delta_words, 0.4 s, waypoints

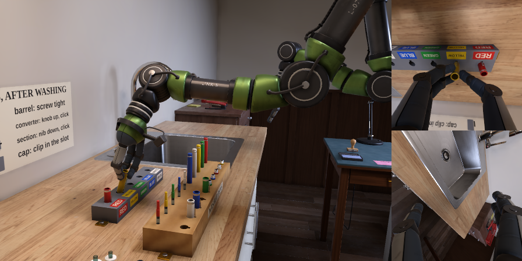R 259 164 1352, -56 70 44, -54 -72 44, 126, tips 0 -75 146, 12 74 147, -12 74 147. L -172 274 804, -23 96 14, -36 5 -93, 5, tips 0 12 145, 12 -11 147, -12 -9 146. Base. Camera 365, 0 20 98, 100 -2 0

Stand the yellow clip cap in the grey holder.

R right 0i500500500m500500500 L left 11 down 4 away 4 tipnear 4 ccw 1 tipright 11 close 5t500493497i500508497m500505498 B500500500
